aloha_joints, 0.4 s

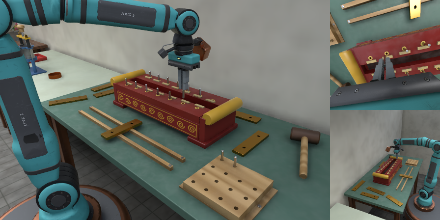R joints 19 -10 111 0 79 -23, 526 -165 945, 0 0 -100, -6 100 0, 7. Camera -94 -809 1280, 57 70 -43, 76 -65 -3
[0.339, -0.167, 1.936, -0.004, 1.374, -0.400, 0.06]

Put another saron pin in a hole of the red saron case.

[0.327, -0.165, 1.955, 0.001, 1.352, -0.389, 0.00]
